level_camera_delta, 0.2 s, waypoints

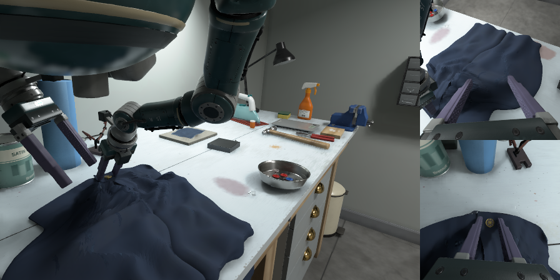R -273 326 689, -42 81 41, 70 0 72, 34. L -233 207 451, 56 83 -2, -6 1 -100, 80. Camera 352, 1 30 95, 100 -4 0

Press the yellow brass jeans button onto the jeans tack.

R500500500500501500500 L500501500501500500500
